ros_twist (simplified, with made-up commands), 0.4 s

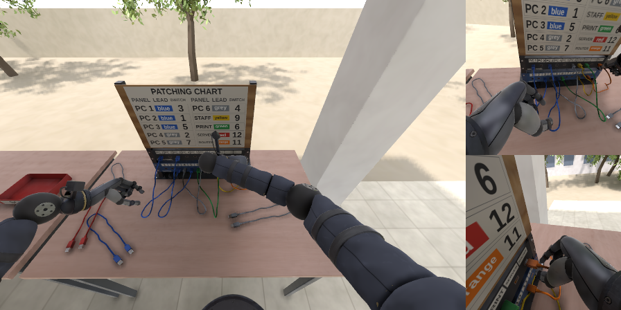R 650 -23 963, 65 0 -76, 0 -100 0, 5, tips 15 32 124, 16 61 126, 6 43 70, -10 40 64, -22 39 57. L 445 335 994, 9 -64 -77, -99 -14 0, 17, tips 15 -24 124, 15 -70 125, 7 -43 74, -10 -40 66, -21 -39 60. Base. Head 0 42. Camera 134 0 1471, 74 0 -67, 0 -100 0

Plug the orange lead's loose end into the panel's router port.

right_twist: {linear: {x: 0.003, y: 0.000, z: 0.002}, angular: {x: 0.00, y: 0.00, z: 0.00}}
right_gripper: {position: 0.000}
right_thumb: {thumb_x: 0.000, thumb_y: 0.006, thumb_z: 0.000}
right_index: {index_x: 0.002, index_y: -0.008, index_z: 0.001}
right_middle: {middle_x: 0.000, middle_y: 0.000, middle_z: 0.000}
right_ring: {ring_x: 0.000, ring_y: 0.000, ring_z: 0.000}
right_little: {little_x: 0.000, little_y: 0.000, little_z: 0.000}
left_twist: {linear: {x: 0.000, y: 0.000, z: 0.000}, angular: {x: 0.00, y: 0.00, z: 0.00}}
left_gripper: {position: 0.017}
left_thumb: {thumb_x: 0.000, thumb_y: 0.000, thumb_z: 0.000}
left_index: {index_x: 0.000, index_y: 0.000, index_z: 0.000}
left_middle: {middle_x: 0.000, middle_y: 0.000, middle_z: 0.000}
left_ring: {ring_x: 0.000, ring_y: 0.000, ring_z: 0.000}
left_little: {little_x: 0.000, little_y: 0.000, little_z: 0.000}
cmd_vel: {linear: {x: 0.000, y: 0.000}, angular: {z: 0.000}}
head: {pan: 0.00, tilt: 0.00}
